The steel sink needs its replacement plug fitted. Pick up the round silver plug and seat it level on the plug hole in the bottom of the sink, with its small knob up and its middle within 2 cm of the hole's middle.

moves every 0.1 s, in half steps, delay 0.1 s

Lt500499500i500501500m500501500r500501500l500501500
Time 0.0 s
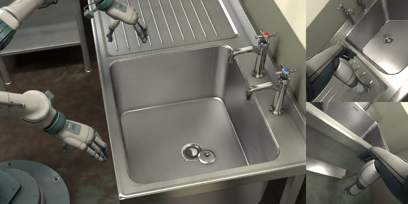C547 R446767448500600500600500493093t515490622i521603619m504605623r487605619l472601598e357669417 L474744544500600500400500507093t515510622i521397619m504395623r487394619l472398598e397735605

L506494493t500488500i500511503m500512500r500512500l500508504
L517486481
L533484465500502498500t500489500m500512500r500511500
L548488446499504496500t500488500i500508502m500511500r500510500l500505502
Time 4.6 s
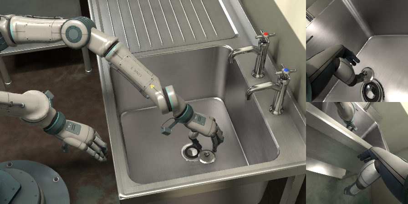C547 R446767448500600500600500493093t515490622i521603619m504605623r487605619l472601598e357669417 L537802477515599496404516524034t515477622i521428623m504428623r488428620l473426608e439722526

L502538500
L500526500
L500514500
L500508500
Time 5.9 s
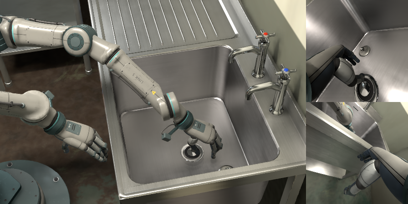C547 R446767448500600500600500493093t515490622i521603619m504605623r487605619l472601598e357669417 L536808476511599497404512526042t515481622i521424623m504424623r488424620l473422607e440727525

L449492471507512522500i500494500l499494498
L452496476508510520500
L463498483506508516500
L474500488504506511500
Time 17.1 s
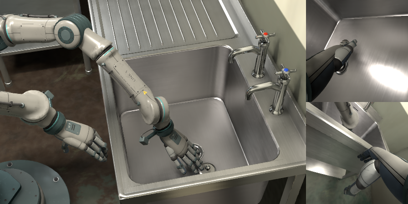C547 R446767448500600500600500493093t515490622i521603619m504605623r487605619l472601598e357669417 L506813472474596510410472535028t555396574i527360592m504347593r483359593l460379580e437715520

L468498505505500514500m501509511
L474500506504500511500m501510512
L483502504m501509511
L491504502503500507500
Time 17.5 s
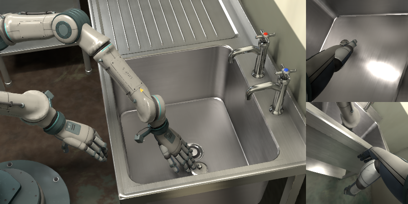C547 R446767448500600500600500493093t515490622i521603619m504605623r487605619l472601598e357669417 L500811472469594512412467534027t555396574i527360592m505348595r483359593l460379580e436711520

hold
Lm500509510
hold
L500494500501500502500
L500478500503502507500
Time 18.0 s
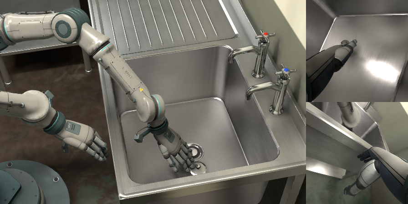C547 R446767448500600500600500493093t515490622i521603619m504605623r487605619l472601598e357669417 L500810472469594512412466534026t555396574i527360592m504350596r483359593l460379580e436711521

L511464496500502502500m500506506
L540452489496504493500m500502501
L564456480492506482500m500496496
L580478476488508474500m500493493
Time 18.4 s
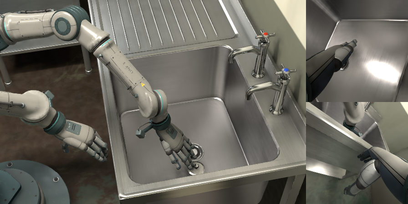C547 R446767448500600500600500493093t515490622i521603619m504605623r487605619l472601598e357669417 L504803471470595512412468536022t555396574i527360592m505358606r483359593l460379580e436709521

L582496474485508470500m500493493
L581504478485508468500
L565508485486508472500m500498497
L545508490487508476500
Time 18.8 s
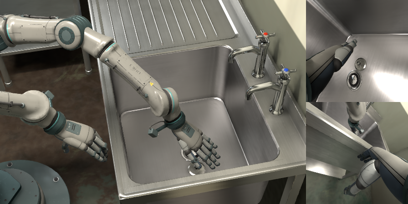C547 R446767448500600500600500493093t515490622i521603619m504605623r487605619l472601598e357669417 L522801466491600504410490543026t555396574i527360592m505351598r483359593l460379580e437718519

L528506494492504482500
L513502497
hold
hold
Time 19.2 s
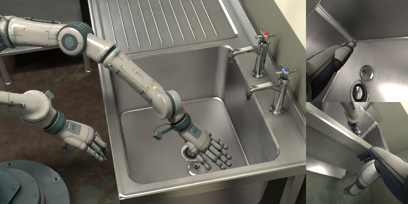C547 R446767448500600500600500493093t515490622i521603619m504605623r487605619l472601598e357669417 L529802465503600498411504546026t555396574i527360592m505350597r483359593l460379580e438722519

hold
Lt503502501i499502502m500501501
Lt519518511i498509510m500504504r500502502
Lt521546529i496521519m500518516r501507508l502503504
Lt501574544i495529522m499529520r503522520l505509511
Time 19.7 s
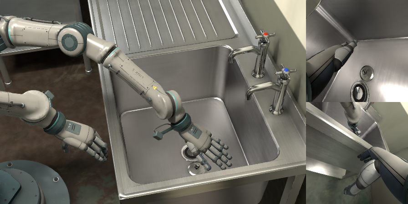C547 R446767448500600500600500493093t515490622i521603619m504605623r487605619l472601598e357669417 L529802465503600498411504546027t560399576i526362595m505351598r483359593l460379580e438723519

Lt459589540i496528517m499536520r504527521l509516516
Lt446573523m500524512r504527518l509516514
Lt452542507i499509504m500518506
Lt477518499r501509504l503505504
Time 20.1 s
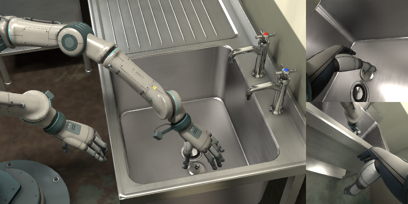C547 R446767448500600500600500493093t515490622i521603619m504605623r487605619l472601598e357669417 L529802465503600498411504546084t541489625i521394617m504386621r486385615l468393595e438722519

Lt490510497
L500502500t495494497i500511503m500514500r500514500l501509505
L500508500
L500512500499500498500r500511500l501508504
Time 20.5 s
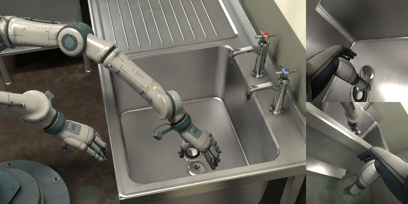C547 R446767448500600500600500493093t515490622i521603619m504605623r487605619l472601598e357669417 L529802465503600498411504546093t517506623i521398620m504397623r488397620l471400599e438723519

L500512500t500490500i500508502m500511500r500510500l501510504
L500512500t500489500i500517501m500512500r500512500l501510503
L500514500t500489500i500518501m500512500r500511500l501510503
L500514500499500498500i500513500m500512500r500511500l500510502
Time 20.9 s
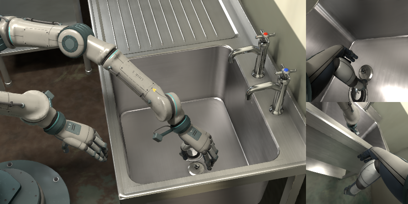C547 R446767448500600500600500493093t515490622i521603619m504605623r487605619l472601598e357669417 L529805465504600498411505546065t515493622i521412623m504413623r488412620l472412605e438724519

L500514500t500495500i500504500m500511500r500511500
L500514500t500495500i500504500m500506500r500505500l500507501
L500514500t500494500m500504500r500505500
L500510500t500498500i500501500
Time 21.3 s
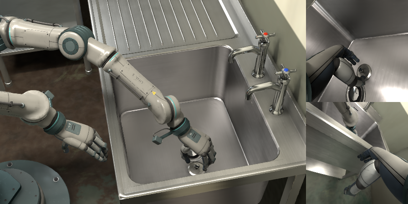C547 R446767448500600500600500493093t515490622i521603619m504605623r487605619l472601598e357669417 L529808465505600497411506546044t515485622i521425623m504426623r488425620l472422607e438726519

L500506500499500498500t501494498i500505499m500504499
L500506500t500498500i500501500m500501500
L500508500t500494499i500504500m500502500
L500508500t501485497i500507499m500504499
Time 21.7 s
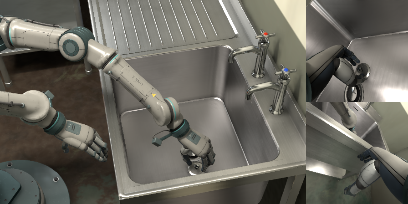C547 R446767448500600500600500493093t515490622i521603619m504605623r487605619l472601598e357669417 L529810465506600496411507546035t516479621i521430623m504429623r488427620l472425607e438727519

L500506500t500496500i500501500m500500499
L500504500t500502501i500496500m500498500l501503501
L500504500i500494501
Ll500501500
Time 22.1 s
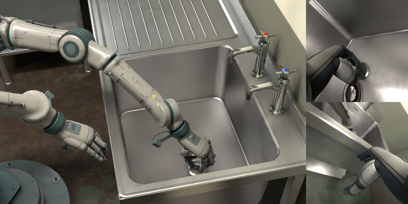C547 R446767448500600500600500493093t515490622i521603619m504605623r487605619l472601598e357669417 L529811465506600496411507546027t516473621i521431623m504430622r488427620l472425607e438728518

Ll500499500
hold
Lt500502500
hold
L500498500t500496500i500507500m500505500r500506500l500504500
hold
L500496500i500508499m500505500r500506500
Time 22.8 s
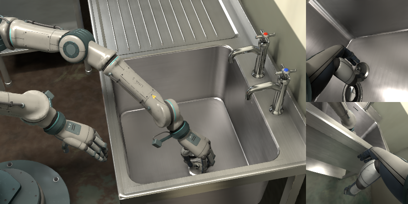C547 R446767448500600500600500493093t515490622i521603619m504605623r487605619l472601598e357669417 L529811465506600496411507546033t515476622i521429623m504429623r488428620l473427608e438728518

Lt500496500i500508499m500505500r500506500l500504500
Lt500496500m500505500r500506500l500505500
Lm500505500r500506500l500505500
Lt500496500i500502499m500505500r500506500l500505500
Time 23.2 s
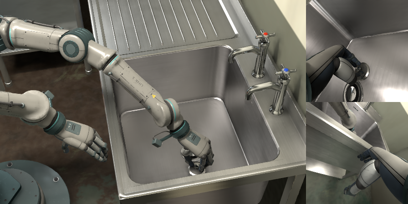C547 R446767448500600500600500493093t515490622i521603619m504605623r487605619l472601598e357669417 L529811465507600496411507546018t515471622i521439622m504436623r488437620l473432608e438727518

Lt499496500i500503499m500505500l500505500
Lt499496500m500505500l500505500
Lt500497499i500497501m500501500l500504500
Lt502488496i500501500m500502499
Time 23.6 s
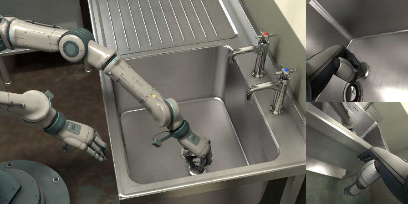C547 R446767448500600500600500493093t515490622i521603619m504605623r487605619l472601598e357669417 L529811465506600496411507546012t515468622i521441622m504441623r488442620l472438608e438728518

Lt502481492i500506498m500504497
L499494504t501489496i500504499m500504498
L498482508t500490496i499505498m501506497
L496474524t500490496i499507498
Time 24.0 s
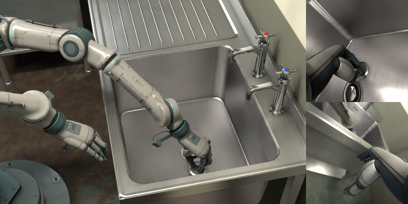C547 R446767448500600500600500493093t515490622i521603619m504605623r487605619l472601598e357669417 L529810465506600496411507546009t516464621i521439622m504439623r488443620l472441608e438727519

L494472544t500488496i499509498m501508497r500502500l500502500
L494482560
L492496568t501487495
L492508558
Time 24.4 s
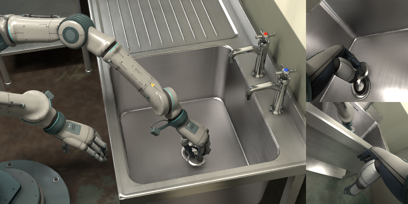C547 R446767448500600500600500493093t515490622i521603619m504605623r487605619l472601598e357669417 L528805473507600496411508546010t516465621i521440622m504440623r488444620l472442608e439717525

L493516537t501485494i500506498
L497516520
Lt501484494i500507498
Lm500508497
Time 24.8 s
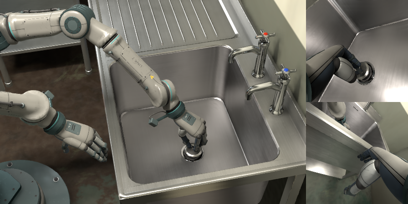C547 R446767448500600500600500493093t515490622i521603619m504605623r487605619l472601598e357669417 L526808482506600496412507546009t515465621i521441622m504440623r488445620l472443608e439715531

hold
Li499508498
L498502500t502483493i499510497m501509496r500501500l500501500
L499506498502500500500t502482493m501510496
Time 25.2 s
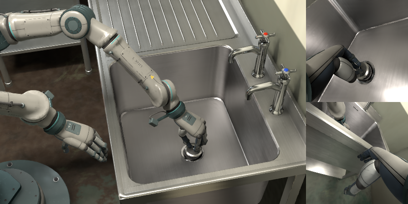C547 R446767448500600500600500493093t515490622i521603619m504605623r487605619l472601598e357669417 L527808482506600496411507546009t516464621i521440622m504440623r488445620l472443608e439716531

L499508498t502481493i499511497m501511496r500502500
L500510500t502481492l500501500
L500512500t501480492i499512497
L500512500
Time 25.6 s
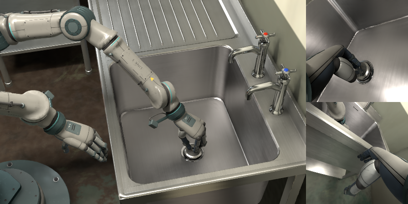C547 R446767448500600500600500493093t515490622i521603619m504605623r487605619l472601598e357669417 L526810482506600497411507546009t516464622i521441622m504441624r488446620l472444607e439716530

L498514500
L498518501t501481492i500510497
L500520502t501482493i500509498m500510496
L502502500500500500500t501483493m500509496
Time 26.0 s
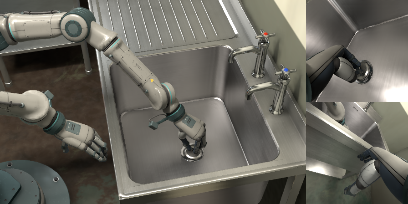C547 R446766448500600500600500493093t515490622i521603619m504605623r487605619l472601598e357669417 L526811482507600497411508546008t516465622i521441622m504441623r488447620l472444607e439718530

L500502500i499508498
hold
hold
hold
